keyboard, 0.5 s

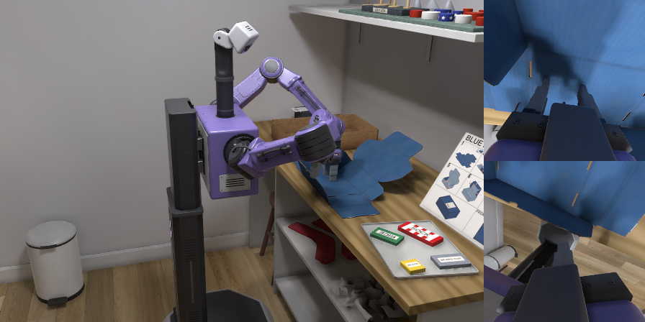R 253 661 1552, -6 97 22, 70 20 -68, 0. L 351 763 1774, 0 100 0, 20 0 -98, 56. Base. Camera 778, 0 37 93, 100 1 0

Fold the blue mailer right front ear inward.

R> d6 f66 s14 e20 j5
